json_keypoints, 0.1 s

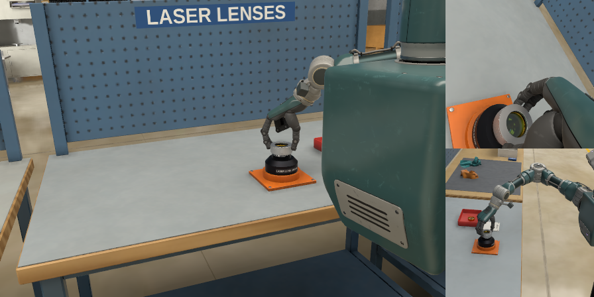R 577 -167 98, -1 -1 -100, 84 54 -1, 51, tips 14 13 124, 24 79 125, 6 79 125, -10 43 56, -22 42 51. Base. Camera -269 458 432, 84 -44 -31, -48 -88 -4
{"arm": {"points": [578.1, -166.0, 218.1, 547.3, -186.2, 98.5, 607.2, -147.5, 97.7], "thumb": [14.5, 12.6, 124.4], "index": [24.1, 79.3, 125.5], "middle": [6.4, 78.6, 125.4], "ring": [-10.3, 42.8, 55.9], "little": [-22.0, 41.8, 50.6]}, "base": [0.0, 0.0, 0.000]}

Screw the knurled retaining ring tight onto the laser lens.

{"arm": {"points": [578.7, -165.0, 217.9, 550.3, -172.4, 98.1, 605.3, -159.8, 97.6], "thumb": [18.0, 35.8, 120.4], "index": [22.9, 69.8, 124.1], "middle": [6.3, 68.0, 122.8], "ring": [-10.6, 42.6, 55.8], "little": [-21.6, 41.9, 50.4]}, "base": [-0.1, 0.1, 0.000]}
